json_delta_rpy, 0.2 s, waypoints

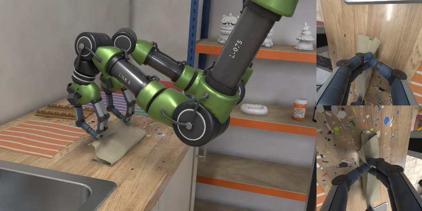R 504 -72 983, -34 0 -94, -94 -1 34, 0, tips 0 -7 145, 12 4 147, -12 4 147. L 517 95 982, -34 -1 -94, 94 1 -34, 0, tips 0 7 145, 12 -1 146, -12 -3 147. Base. Camera 86 950 1330, 28 -92 -27, -95 -30 5

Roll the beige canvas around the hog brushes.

{"right": {"position": {"x": 7.9, "y": -0.2, "z": -8.5}, "rotation": {"roll": -0.1, "pitch": 2.6, "yaw": 0.0}, "thumb": {"thumb_x": 0.0, "thumb_y": 19.4, "thumb_z": -10.6}, "index": {"index_x": 0.0, "index_y": -15.5, "index_z": -7.8}, "middle": {"middle_x": 0.0, "middle_y": -16.3, "middle_z": -7.8}}, "left": {"position": {"x": 8.9, "y": 0.0, "z": -8.5}, "rotation": {"roll": -0.1, "pitch": 2.6, "yaw": 0.0}, "thumb": {"thumb_x": 0.0, "thumb_y": -18.3, "thumb_z": -9.7}, "index": {"index_x": 0.0, "index_y": 12.3, "index_z": -6.3}, "middle": {"middle_x": 0.0, "middle_y": 15.3, "middle_z": -7.8}}}
